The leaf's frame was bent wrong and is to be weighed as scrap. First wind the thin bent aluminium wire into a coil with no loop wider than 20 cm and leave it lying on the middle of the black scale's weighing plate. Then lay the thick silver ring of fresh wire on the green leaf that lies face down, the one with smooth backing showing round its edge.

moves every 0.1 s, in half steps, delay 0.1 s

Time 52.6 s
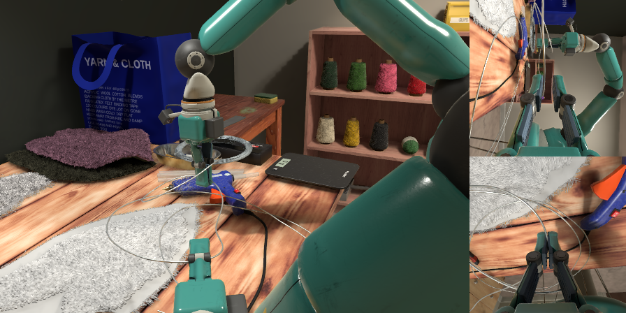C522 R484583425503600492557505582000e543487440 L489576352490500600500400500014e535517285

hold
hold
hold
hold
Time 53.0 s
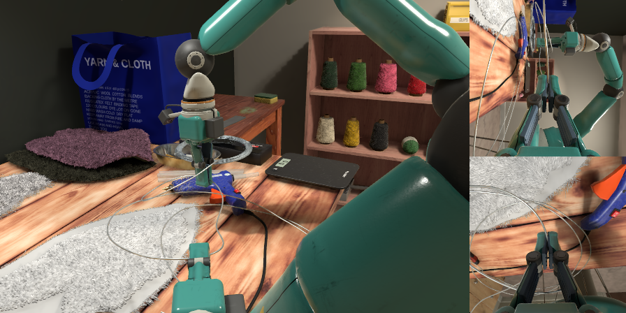C522 R484583425503600492557505582000e543487440 L489576352491500600500400500001e535517285

hold
R481496495502478499500
R458496486503454501500
R436498474505430502500
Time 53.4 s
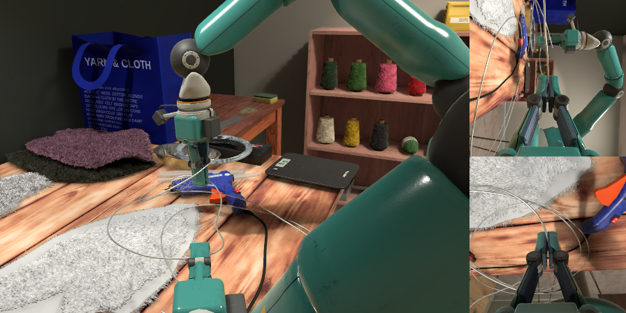C522 R481583424504600493547505588000e541488439 L489576352491500600500400500001e535517285

R423498463508410503500 L502498499
R422498453507402506500
R425496446506400509500
R432494441504398509500
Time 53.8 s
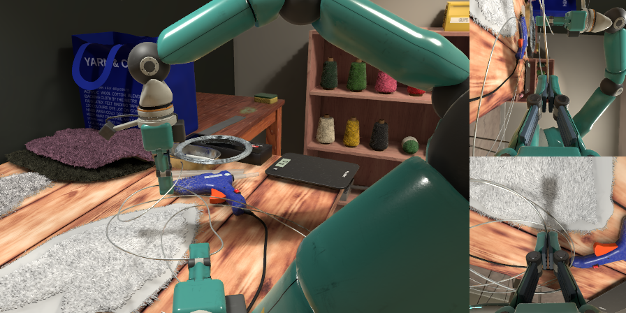C522 R464583415503600500483501598000e531499429 L489577352490500600500400500001e535517285

R438494434502398510500
R450494427499398509500
R464494420497398508500
R481492413493398505500
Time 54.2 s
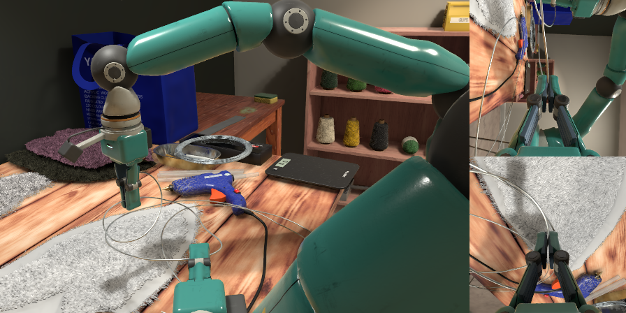C522 R453582402498600501426498567002e524511416 L489577352490500599500400500001e535517285

R497490411494398500500
R513490413495398498500
R526492419497398497500
R537490430498404501500
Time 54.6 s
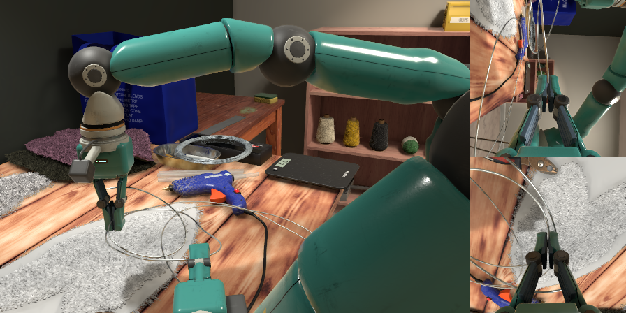C522 R452581381500600495401499488001e522521404 L489577352490500599500400500001e535517285

R543490440497408503500
R553488449496406506500
R562490456496402506500
R569490469497400508500
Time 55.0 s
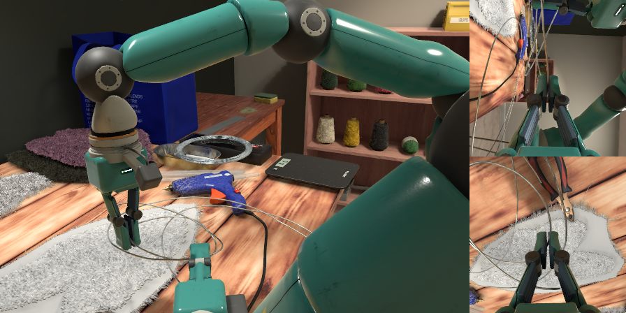C522 R462580368501600493432496426002e525511400 L489577352490500600500400500001e535517285

R572492480497400508500
R561494491496412506500
R547496499497432503500
R527498502499460503500 L500498500500500500500
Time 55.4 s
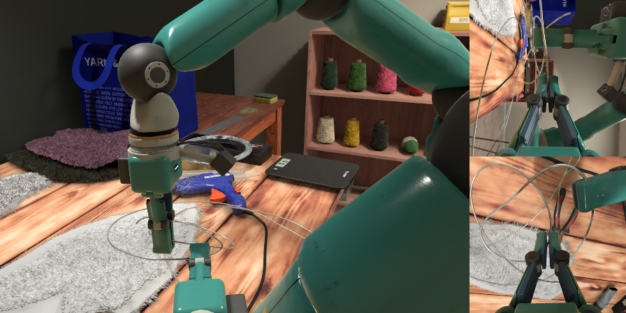C522 R476579364501600492494492401002e533496403 L489576352490500600500400500001e535517285

hold
R503496501500496500500 L502496499
hold
hold
hold
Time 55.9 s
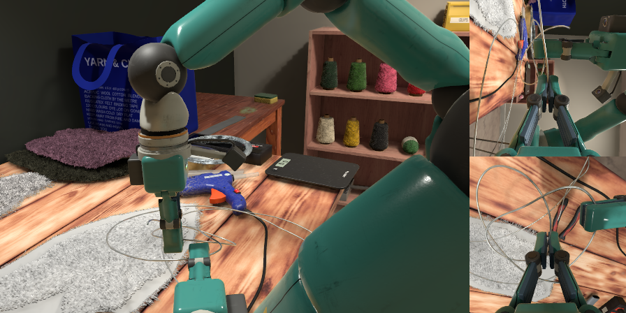C522 R478578364501600491505491400002e534493404 L488576352489500599500400500001e535517285

R495498504501522497500
R486500508502550495500
R481500512504570494500
R480500514504580494500
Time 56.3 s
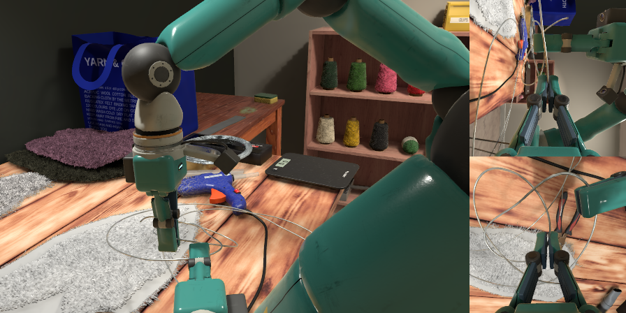C522 R476579365502600492485492401002e533495404 L489576352489500599500400500001e535517285

R479500517504586494500
R480500521504586494500
R480500525504586494500
R481498529503584497500
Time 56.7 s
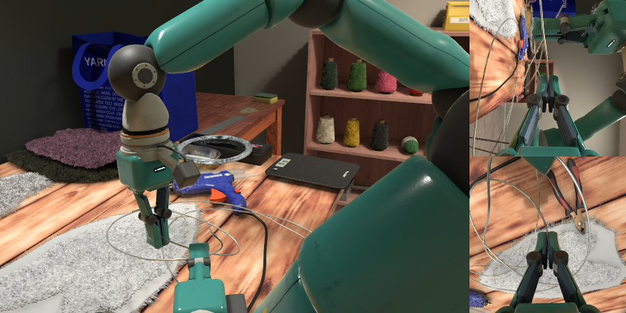C522 R472579369503600494428497430000e531499404 L488576352490500599500400500001e535517285

R485498527502574499500
R490498523503560501500
R495498515501536502500
hold
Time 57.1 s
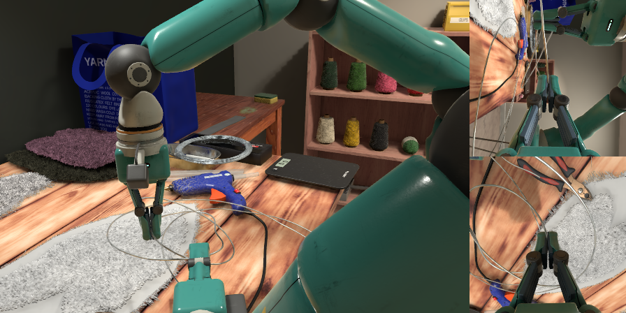C522 R468580375500600495401500483000e530500407 L489576352490500599500400500001e535517285

hold
hold
hold
R500498506501514497500
R497498514500532496500
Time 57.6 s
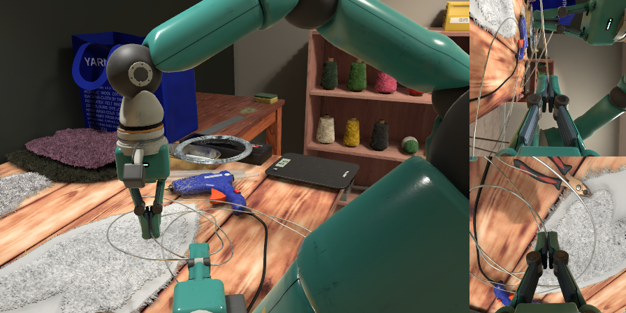C522 R468580375500600494401499485000e530499408 L489576352490500600500400500001e535517285

R492500524500548496500
R492500533503560497500
R494500539502566495500
R498500537502566495500
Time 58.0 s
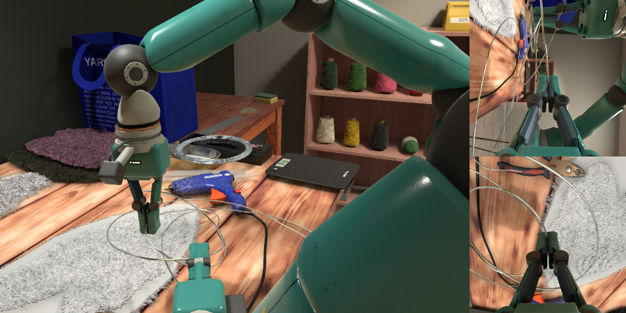C522 R466580380501600495402502519000e529501410 L488576352490500600500400500001e535517285

R500500532503554497500
R501498523501538497500
R501498513501520497500
hold
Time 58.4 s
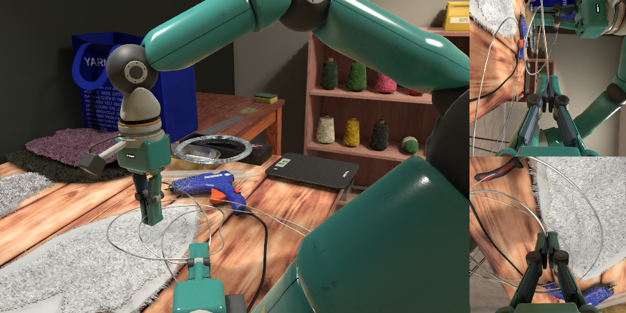C522 R466581387503600495417505556001e529501414 L488576352490500600500400500001e535517285

hold
R502496499
hold
R500498496504494500500
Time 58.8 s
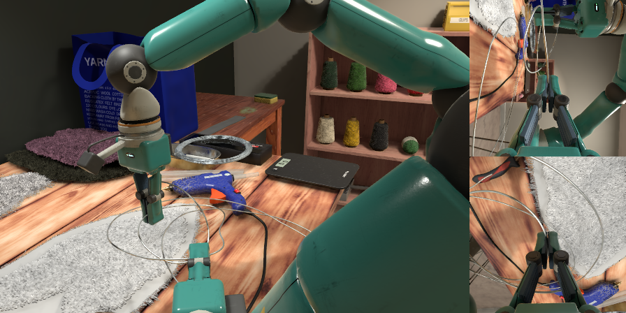C522 R466581388503600496419505558001e528501414 L488576352490500600500400500001e535517285

R500502489508484499500
R501504480510468498500
R502502473510456498500
R505498468505450502500
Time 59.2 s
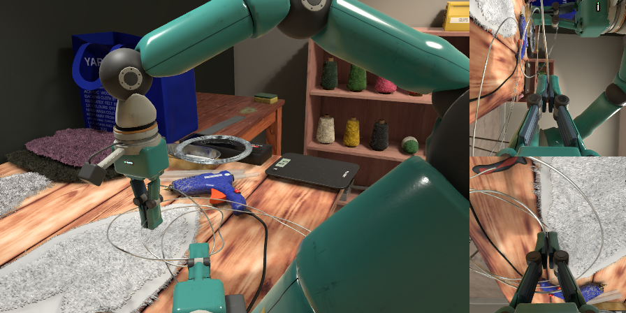C522 R466582384504600502409503542001e528503410 L488576352490500600500400500001e535517285

R507494467498450505500
R509488473490452506500
R508486477484454504500
R508486482486460503500
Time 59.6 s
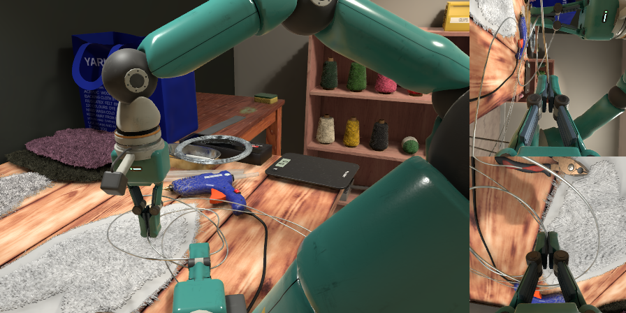C522 R467581378501600501400501510000e529502407 L489576352490500600500400500001e535517285

R508492486493470503500
R505494491496484501500
R503496497498494501500
hold
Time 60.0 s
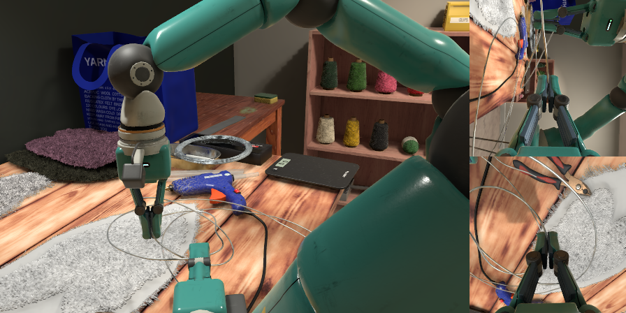C522 R468580375500600494401499487001e530499408 L489576352490500600500400500001e535517285

hold
R500496500500500500539
hold
R503498501
R503498501
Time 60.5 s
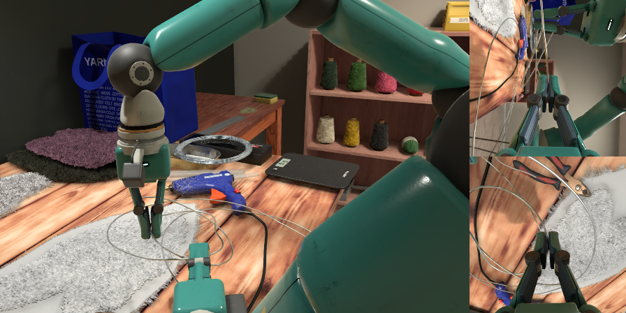C522 R468580375500600494401499487003e530499408 L489576352490500599500400500001e535517285

hold
hold
hold
hold
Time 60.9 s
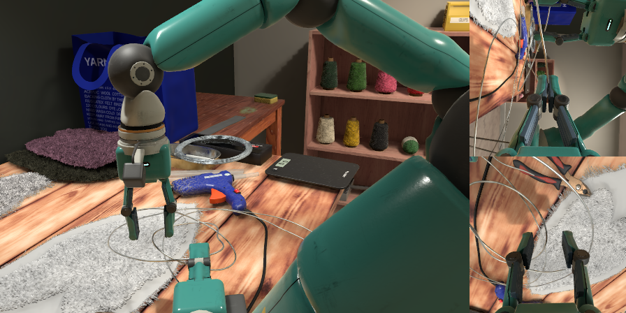C522 R468580375500600494401499487040e530499408 L489576352490500600500400500001e535517285

hold
hold
R503482503500500500504
R504466505
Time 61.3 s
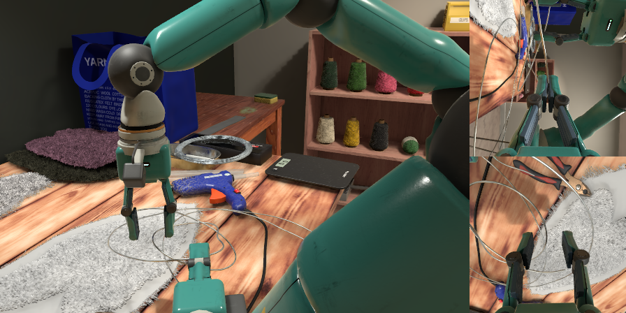C522 R468579375500600494401499487040e530499408 L489576352490500600500400500001e535517285

R501446508
R501434513499504498500
R508442510499528496500
R515462505498556494500
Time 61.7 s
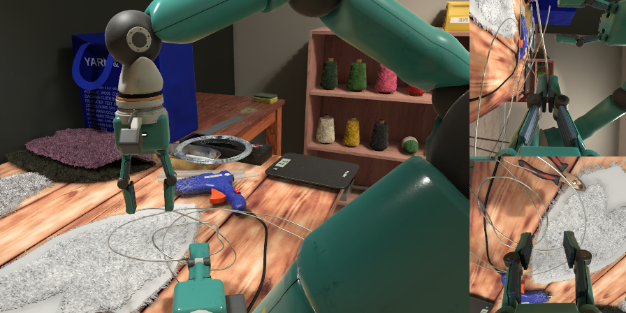C522 R468568377500600493400499491044e532495409 L489576352490500600500400500001e535517285

R523480499499580492500
R528492495498596490500
R530498495498602490500
R530496495497602488500
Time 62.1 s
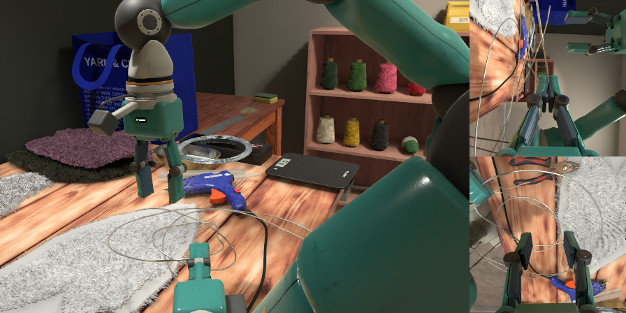C522 R473565377502600492415506552044e535490411 L489576352490500600500400500001e535517285

R530496495497602488500
R530496495499602487500
R530496495499602486500
R529496493499602486500
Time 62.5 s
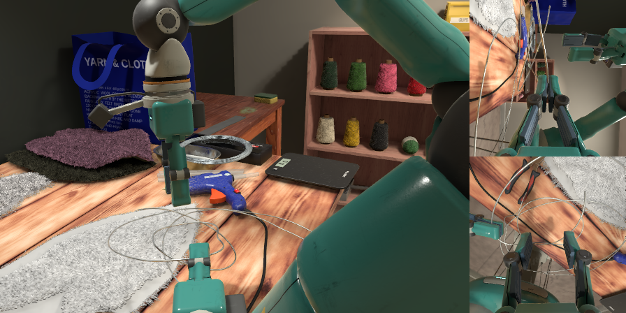C522 R480564376503599489476512596044e539486413 L489576352490500600500400500001e535517285

R530496495500602485500
R530498495500602483500
R528498495500602483500
R528500495502602482500
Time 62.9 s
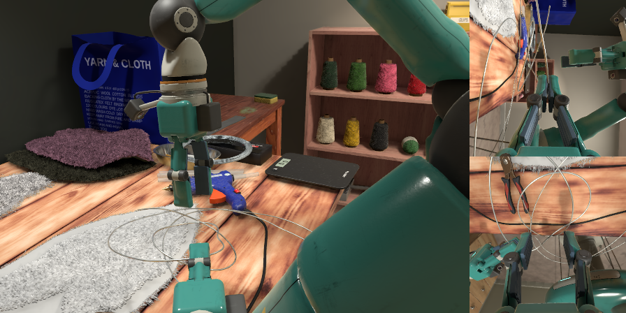C522 R486564374505599485552510585044e542482415 L489576352490500600500400500001e535517285

R529510493502598482500
R529524491502588482500
R522544489501562487500
R515558488500534494500
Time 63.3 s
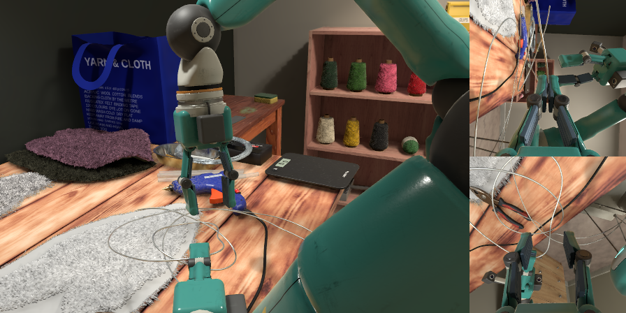C522 R492569373506598483595500532044e544480416 L489576352490500600500400500001e535517285

R509554490
R504536494500502500500
R503516497
hold
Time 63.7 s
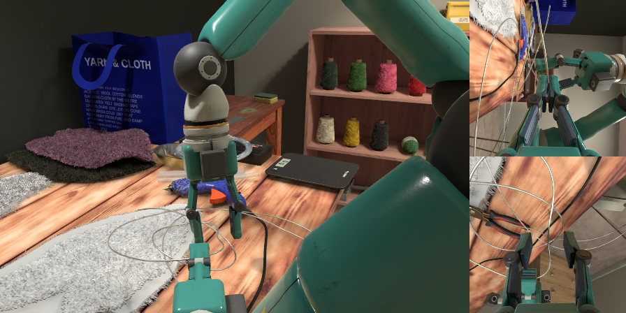C522 R493579371507598482597498523044e541484415 L489576352490500600500400500001e535517285

R502498499
hold
R500496500500500500460
R500496500500500500460
R502498499500500500460
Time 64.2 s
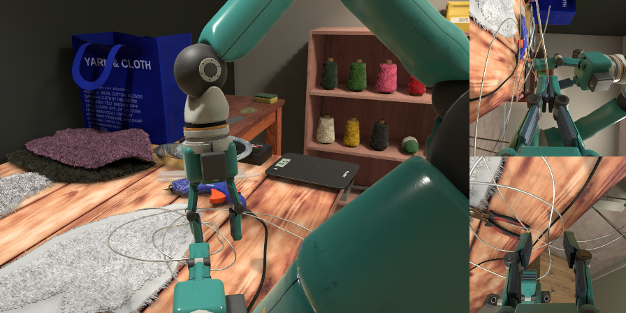C522 R493580371507598482597498523044e541484415 L489576352490500600500400500001e535517285

R502498499500500500460
hold
hold
hold
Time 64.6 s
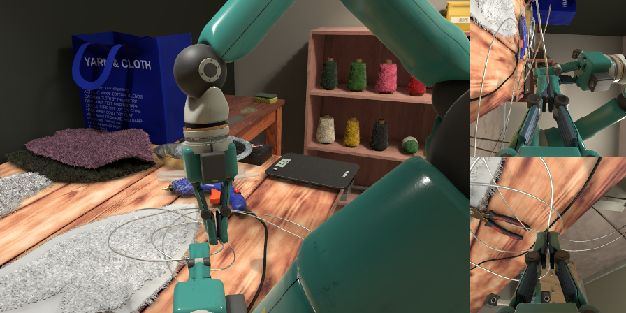C522 R493580371507598482597498523003e540484414 L489576352490500600500400500001e535517285

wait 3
R503496501500500500511
R501498502
R500502500
R502506499
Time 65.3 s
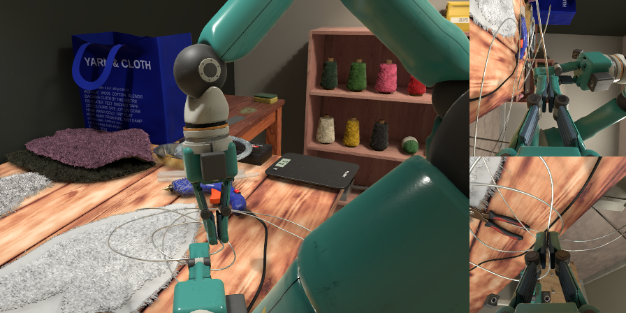C522 R493580371507598482597497523006e540484414 L489576352490500600500400500001e535517285

R504506499
R502506499
R502502499
hold
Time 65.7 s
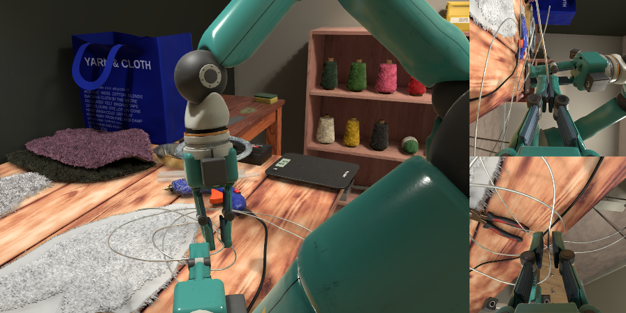C522 R493582370507598482597497523012e540485414 L489576352490500600500400500001e535517285

hold
hold
hold
R500498500500500500488
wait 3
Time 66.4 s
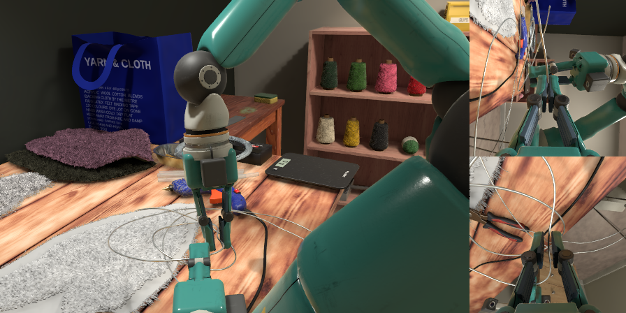C522 R493582370507598482597497523006e540485414 L489576352490500600500400500001e535517285

hold
hold
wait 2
L503498501500500500513
hold
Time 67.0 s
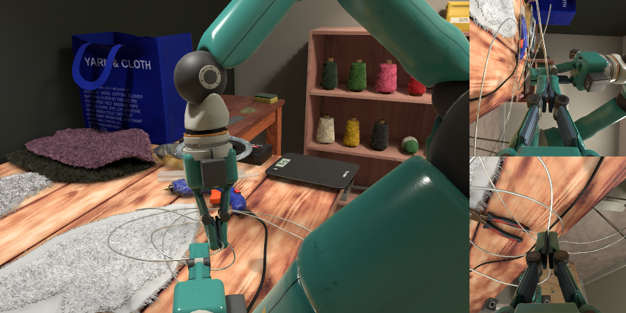C522 R493582370507598482597497523001e540485414 L489576352490500600500400500001e535517285

hold
hold
hold
hold
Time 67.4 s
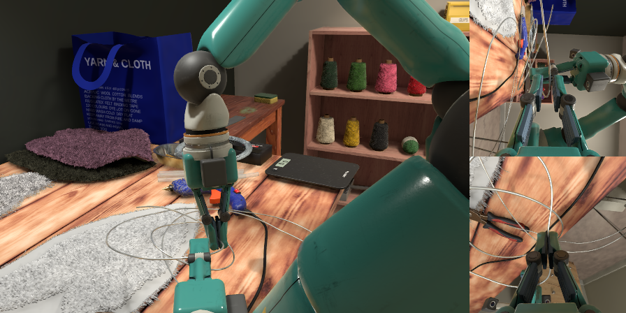C522 R493582370507598482597497523001e540485414 L489577352490500600500400500014e535517285

hold
hold
R504498505499486503500 L502496499
R506498509500472504500
